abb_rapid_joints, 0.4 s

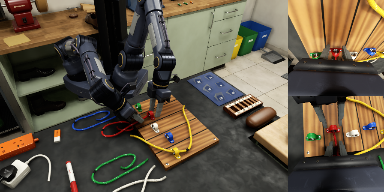R joints 120 -84 141 31 62 83 78, 379 377 896, -36 48 -80, 66 74 14, 19. L joints 42 -5 0 118 -1 45 -85, 315 424 897, 28 -7 -96, 63 77 13, 40. Torso joints 416. Camera 979 638 1558, -72 -28 -64, -36 93 -1
T_ROB_R: MoveAbsJ [120.2,-83.6,141.1,31.5,62.5,82.9,78.1], vmax, fine, tool0;
T_ROB_R: g_MoveTo 18.7;
T_ROB_L: MoveAbsJ [42.4,-5.0,0.4,117.6,-0.7,44.9,-84.8], vmax, fine, tool0;
T_ROB_L: g_MoveTo 40.5;
Set_torso [416.4];

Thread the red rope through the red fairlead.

T_ROB_R: MoveAbsJ [120.0,-83.3,141.1,32.3,62.5,82.8,77.8], vmax, fine, tool0;
T_ROB_R: g_MoveTo 0.0;
